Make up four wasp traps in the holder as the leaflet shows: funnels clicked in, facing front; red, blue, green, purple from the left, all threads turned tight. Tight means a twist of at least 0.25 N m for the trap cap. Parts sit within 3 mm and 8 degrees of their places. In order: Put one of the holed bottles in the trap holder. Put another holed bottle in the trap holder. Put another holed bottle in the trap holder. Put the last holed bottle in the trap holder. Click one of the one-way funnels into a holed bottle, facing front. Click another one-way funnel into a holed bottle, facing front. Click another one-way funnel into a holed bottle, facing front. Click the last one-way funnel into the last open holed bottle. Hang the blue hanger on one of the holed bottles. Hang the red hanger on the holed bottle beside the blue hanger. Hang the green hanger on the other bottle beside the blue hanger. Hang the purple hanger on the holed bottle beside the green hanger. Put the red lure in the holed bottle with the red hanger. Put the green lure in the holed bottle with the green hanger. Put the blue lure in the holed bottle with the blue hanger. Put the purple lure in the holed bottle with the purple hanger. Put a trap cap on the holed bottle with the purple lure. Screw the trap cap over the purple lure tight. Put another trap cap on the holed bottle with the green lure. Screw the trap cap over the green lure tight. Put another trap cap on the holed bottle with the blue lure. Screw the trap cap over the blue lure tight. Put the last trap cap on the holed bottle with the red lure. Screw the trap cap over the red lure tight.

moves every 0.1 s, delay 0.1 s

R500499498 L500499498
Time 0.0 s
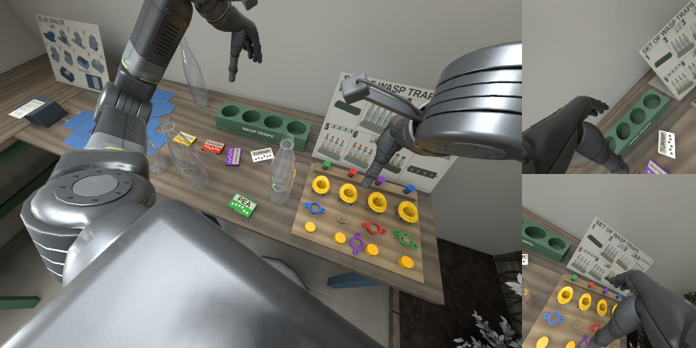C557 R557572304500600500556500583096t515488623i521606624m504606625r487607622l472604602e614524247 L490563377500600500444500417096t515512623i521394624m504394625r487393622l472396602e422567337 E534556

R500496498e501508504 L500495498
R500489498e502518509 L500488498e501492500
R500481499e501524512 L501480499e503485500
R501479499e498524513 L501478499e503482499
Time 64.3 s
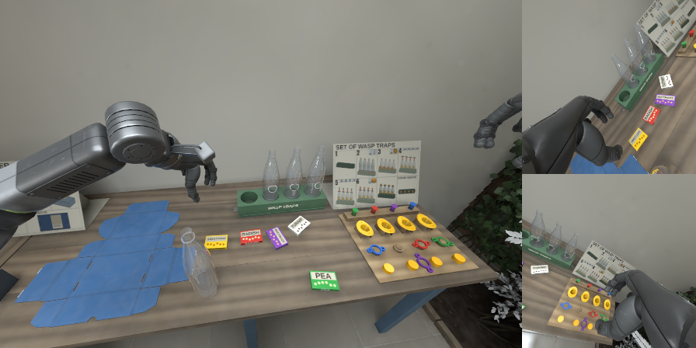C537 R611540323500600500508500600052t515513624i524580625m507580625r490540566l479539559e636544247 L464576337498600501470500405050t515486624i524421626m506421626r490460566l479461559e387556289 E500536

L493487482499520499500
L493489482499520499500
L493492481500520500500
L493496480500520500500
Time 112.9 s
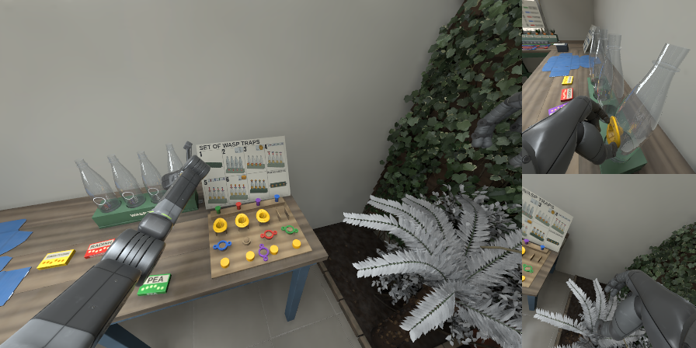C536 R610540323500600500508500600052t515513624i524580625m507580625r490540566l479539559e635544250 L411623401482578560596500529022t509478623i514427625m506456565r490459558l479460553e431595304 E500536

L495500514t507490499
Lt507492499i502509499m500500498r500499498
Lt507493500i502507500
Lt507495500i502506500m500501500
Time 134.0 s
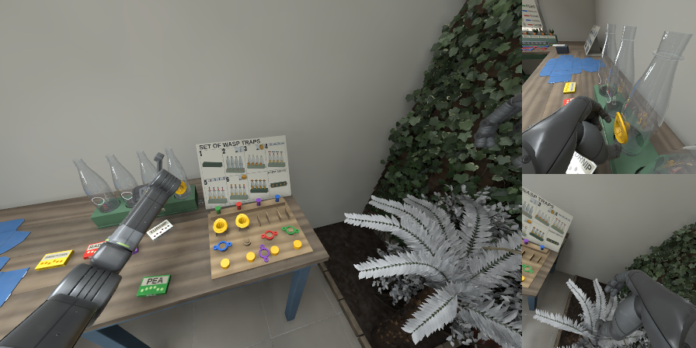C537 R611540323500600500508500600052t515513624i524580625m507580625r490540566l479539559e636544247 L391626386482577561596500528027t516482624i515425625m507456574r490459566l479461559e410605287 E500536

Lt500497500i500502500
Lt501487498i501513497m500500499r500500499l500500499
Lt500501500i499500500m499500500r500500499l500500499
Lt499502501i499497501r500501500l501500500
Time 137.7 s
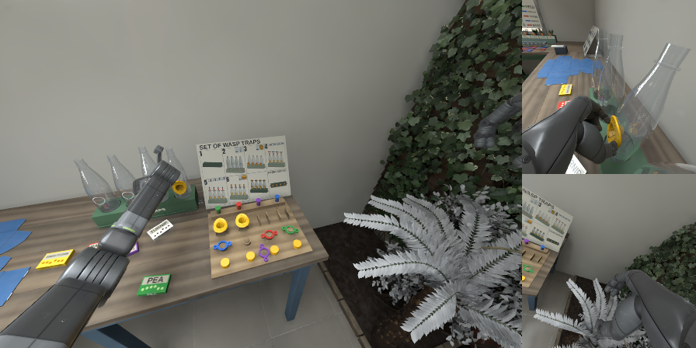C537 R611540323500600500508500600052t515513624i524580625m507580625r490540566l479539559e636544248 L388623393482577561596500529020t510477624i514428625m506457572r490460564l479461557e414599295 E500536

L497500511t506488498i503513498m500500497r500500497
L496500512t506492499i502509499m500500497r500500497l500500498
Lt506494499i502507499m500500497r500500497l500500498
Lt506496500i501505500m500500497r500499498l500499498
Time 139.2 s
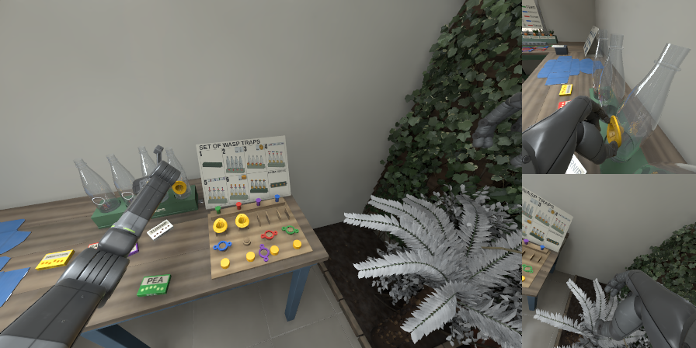C537 R611540323500600500508500600052t515513624i524580625m507580625r490540566l479539559e636544248 L389623393481577561596500529021t511477624i514427625m506456566r490458558l478459553e414599294 E500536

L501501496i501503500m500500501
L501502495l500500501
L501502495t502498500
L501502494m500500501r500500501l500500501
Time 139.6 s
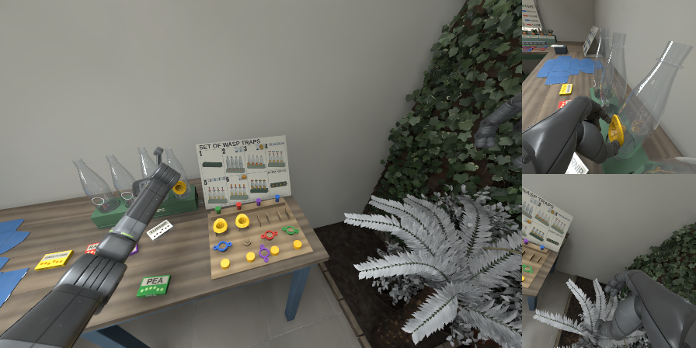C537 R611540323500600500508500600052t515513624i524580625m507580625r490540566l479539559e636544247 L389623390482577562596500528020t514477624i515428625m506456567r490459560l479460554e413601291 E500536

L501502495t501499500i500501500
L500502494t501500500m500500502r500500502l501500502
L500502494m500500502
L500501494t500499500i500501500m500500502r500500502
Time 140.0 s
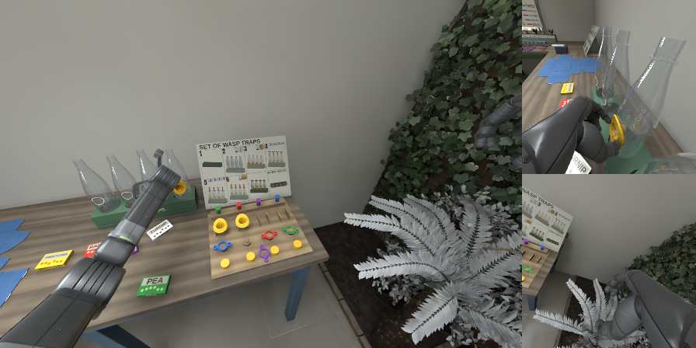C537 R611540323500600500508500600052t515513624i524580625m507580625r490540566l479539559e636544247 L390624389482577562596500528021t515478624i515428625m506456569r490459561l479460556e412603290 E500536

L501501495m500500502l500501501
L500502495r500501501l500501501
L501503495t500502500i500499500m500501503r500501503l500501503
L500503495m500500502l500500502
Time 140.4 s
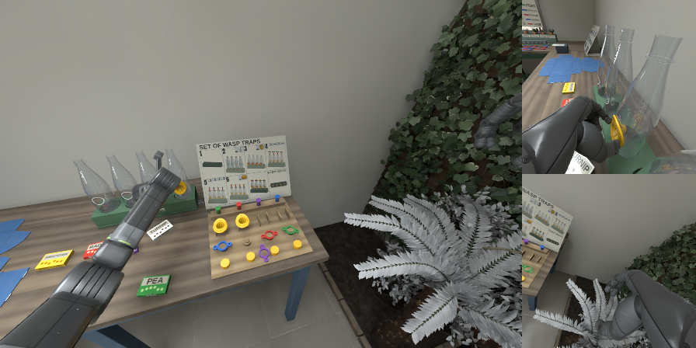C537 R611540323500600500508500600052t515513624i524580625m507580625r490540566l479539559e636544247 L390625387482577562596500528019t515477624i515429625m506456571r490459563l479461557e412604288 E500536

L500501496m500500502l500500502
Lm500500502r500500501
hold
hold
L500493497
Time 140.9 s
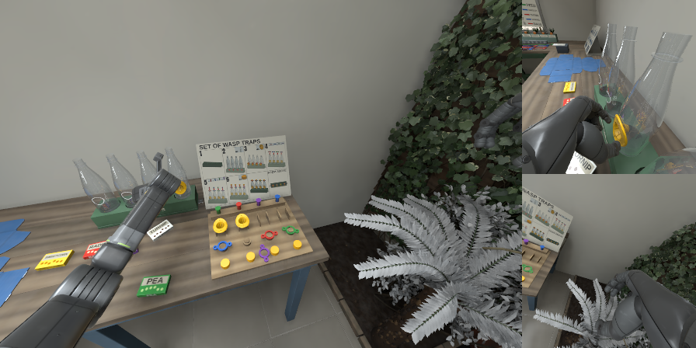C537 R611540323500600500508500600052t515513624i524580625m507580625r490540566l479539559e636544247 L391626386482577562596500528022t515479624i515427625m507457574r490460566l478461559e411605287 E500536

L500485494
L500473494
L500464495500501500500t500502500i500499500
L506464494499504504500t500507500i500493500
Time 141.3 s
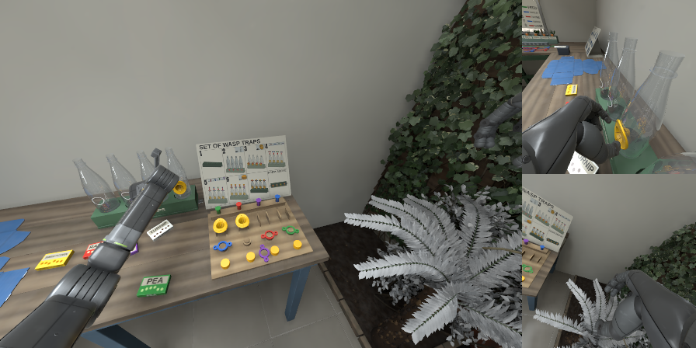C537 R611540323500600500508500600052t515513624i524580625m507580625r490540566l479539559e636544247 L391619384482577562596500528022t515479624i515427625m507457574r490460566l478461560e410605287 E500536

L514472489497509508500t500512500i500488500
L521484485495513512500t500516500i500484500
L523492483494514513500e487504488
L525497483494515514500
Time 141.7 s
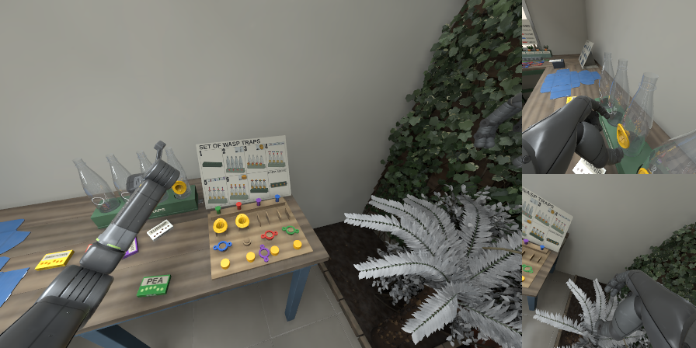C537 R611540323500600500508500600052t515513624i524580625m507580625r490540566l479539559e636544247 L397610380481577561598512516043t515493624i515413626m506457574r490460566l478461560e407604286 E500536

L524499483494515514500
L524500484494515513500
L524500483494514513500
L525500483495515513500
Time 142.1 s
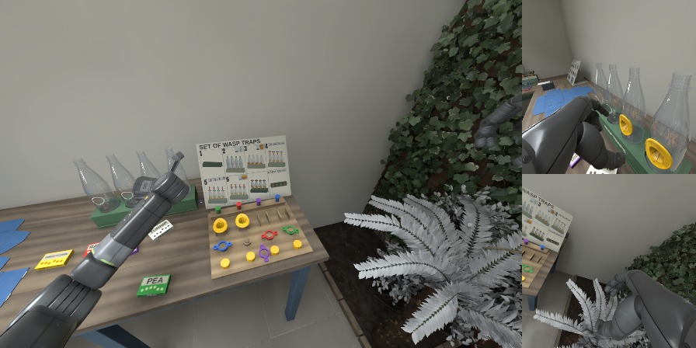C537 R611540323500600500508500600052t515513624i524580625m507580625r490540566l479539559e636544247 L406610374478578558595530495049t515497624i515410626m506457574r490460566l478461560e403605281 E500536

L525500483495515514500
L524500483494515514500
L524499483494515514500e490496494
L524499483494515513500
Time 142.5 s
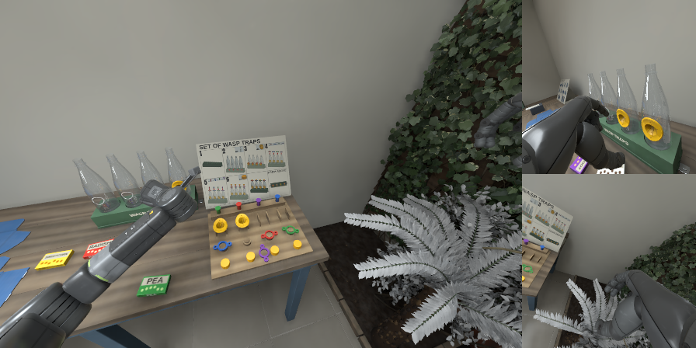C537 R611540323500600500508500600052t515513624i524580625m507580625r490540566l479539559e636544247 L416610368475578557585546475049t515497624i515409626m506457574r490460566l478461560e400606277 E500536

L525500484494515513500
L525500485494515513500
L525500486494515513500
L525499487494515514500
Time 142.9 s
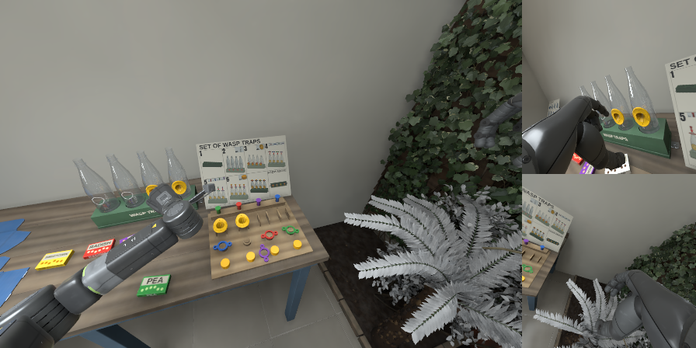C537 R611540323500600500508500600052t515513624i524580625m507580625r490540566l479539559e636544247 L426610362472578556569557456049t515497624i515409626m506457574r490460566l478461560e396605275 E500536

L526499488494515514500
L527499489495515513500e499495504
L528500490495515513500e500495505
L528500492494515513500e501495506
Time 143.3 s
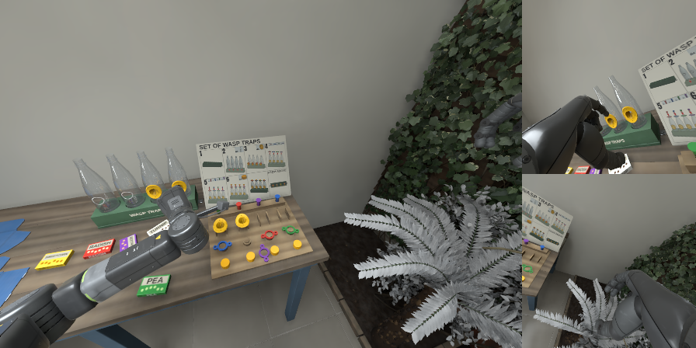C537 R611540323500600500508500600052t515513624i524580625m507580625r490540566l479539559e636544247 L436610357469577556548564440049t515497624i515409626m506457574r490460566l478461560e395604276 E500536

L528500493494515514500e504496507
L528500495494514513500e505496509
L528501496494515513500
L527503498494515513500
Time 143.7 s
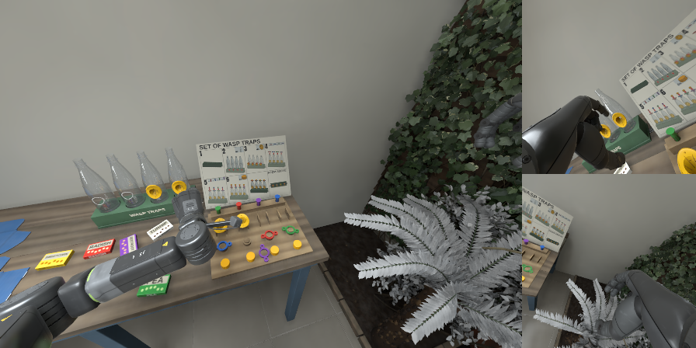C537 R611540323500600500508500600052t515513624i524580625m507580625r490540566l479539559e636544247 L447610355466575557523565428049t515497624i515409626m506457574r490460566l478461560e397603278 E500536

L526504499494515514500
L524507501494515514500
L523509502494515513500
L521512504494515513500
